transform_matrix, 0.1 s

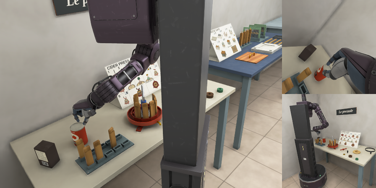R 316 -50 188, 26 -4 -97, 96 -7 26, 8, tips 13 25 105, 13 54 105, 5 37 62, -9 34 55, -18 32 50. Base. Camera -186 537 670, 33 -82 -47, -94 -34 -8
matrix: 0.075 0.964 0.255 0.316 0.997 -0.069 -0.036 -0.050 -0.017 0.257 -0.966 0.188; gripper: 0.008; thumb: 0.013 0.025 0.105; index: 0.013 0.054 0.105; middle: 0.005 0.037 0.062; ring: -0.009 0.034 0.055; little: -0.018 0.032 0.050
base: 0.000 0.000 0.000

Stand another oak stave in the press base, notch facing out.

matrix: 0.234 0.942 0.241 0.297 0.972 -0.230 -0.042 -0.014 0.016 0.244 -0.970 0.165; thumb: 0.013 0.026 0.105; index: 0.013 0.053 0.105; little: -0.018 0.032 0.049
